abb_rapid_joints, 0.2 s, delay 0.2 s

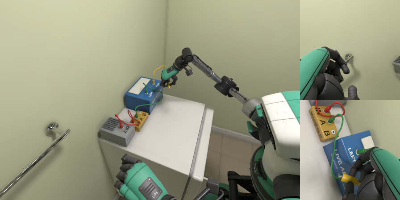R joints 106 52 -51 84 72 -99 -6, 611 -330 1042, -1 -26 -96, 89 43 -13, 2, tips 16 35 106, 19 57 108, 6 45 62, -10 43 56, -22 42 51. L joints 105 81 -53 114 88 -46 15, 578 264 1142, 59 -27 -76, -69 32 -65, 14, tips 17 -27 107, 17 -67 108, 6 -43 74, -10 -41 66, -21 -39 60. Torso joints 127. Base. Camera 463 426 1553, 26 -73 -63, -95 -33 -1
T_ROB_R: MoveAbsJ [106.4,52.4,-51.0,83.9,72.1,-98.6,-6.5], vmax, fine, tool0;
T_ROB_R: g_MoveTo 1.6;
T_ROB_R: Set_thumb [16.4,34.8,105.9];
T_ROB_R: Set_index [18.7,57.3,107.7];
T_ROB_R: Set_middle [6.4,45.4,62.3];
T_ROB_R: Set_ring [-9.9,42.8,55.6];
T_ROB_R: Set_little [-21.8,41.6,50.7];
T_ROB_L: MoveAbsJ [104.5,81.0,-52.8,113.8,88.3,-46.0,14.9], vmax, fine, tool0;
T_ROB_L: g_MoveTo 13.7;
T_ROB_L: Set_thumb [17.4,-26.5,106.8];
T_ROB_L: Set_index [17.3,-67.3,107.7];
T_ROB_L: Set_middle [6.0,-43.2,74.1];
T_ROB_L: Set_ring [-10.0,-40.5,65.8];
T_ROB_L: Set_little [-21.4,-39.3,59.6];
Set_torso [126.7];
Set_base [0.0,0.0,0.0];

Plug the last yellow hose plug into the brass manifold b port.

T_ROB_R: MoveAbsJ [114.6,39.7,-59.9,78.4,53.7,-99.6,-3.8], vmax, fine, tool0;
T_ROB_R: g_MoveTo 0.3;
T_ROB_R: Set_thumb [20.6,59.1,89.6];
T_ROB_R: Set_index [23.6,33.8,90.3];
T_ROB_R: Set_middle [6.4,44.6,62.9];
T_ROB_R: Set_ring [-10.4,42.3,55.6];
T_ROB_R: Set_little [-21.4,41.7,50.7];
T_ROB_L: MoveAbsJ [104.6,80.9,-52.8,113.7,88.4,-46.0,14.8], vmax, fine, tool0;
T_ROB_L: g_MoveTo 14.0;
T_ROB_L: Set_thumb [17.1,-25.8,106.4];
T_ROB_L: Set_index [17.3,-67.0,107.7];
T_ROB_L: Set_middle [5.8,-43.4,74.3];
T_ROB_L: Set_ring [-10.1,-40.6,66.0];
T_ROB_L: Set_little [-20.8,-39.3,58.9];
